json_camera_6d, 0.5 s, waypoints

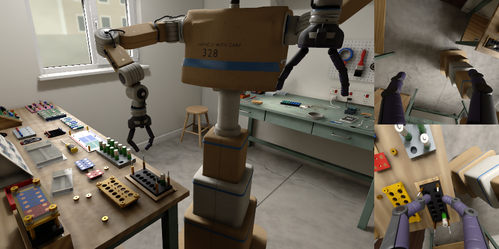R -187 96 972, 1 93 37, 90 -17 41, 23, tips 0 -20 146, 0 19 147. L 311 -93 590, 0 93 37, -90 -16 40, 126, tips 0 75 146, 0 -74 147. Base. Camera 1371, 0 -93 -36
{"right": {"position": [-0.187, 0.096, 0.972], "rotation": [-0.441, -0.324, 0.837, 0.897, -0.169, 0.408], "gripper": 0.023, "thumb": [0.000, -0.020, 0.146], "index": [0.000, 0.019, 0.147]}, "left": {"position": [0.311, -0.093, 0.590], "rotation": [-0.431, 0.331, -0.839, -0.902, -0.158, 0.401], "gripper": 0.126, "thumb": [0.000, 0.075, 0.146], "index": [0.000, -0.074, 0.147]}, "base": [0.000, 0.000, 0.000]}

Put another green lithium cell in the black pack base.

{"right": {"position": [-0.260, 0.074, 1.053], "rotation": [-0.201, -0.356, 0.913, 0.980, -0.072, 0.188], "gripper": 0.023, "thumb": [0.000, -0.019, 0.146], "index": [0.000, 0.019, 0.147]}, "left": {"position": [0.310, -0.094, 0.590], "rotation": [-0.431, 0.331, -0.839, -0.902, -0.158, 0.401], "gripper": 0.126, "thumb": [0.000, 0.075, 0.146], "index": [0.000, -0.074, 0.147]}, "base": [0.000, 0.000, 0.000]}
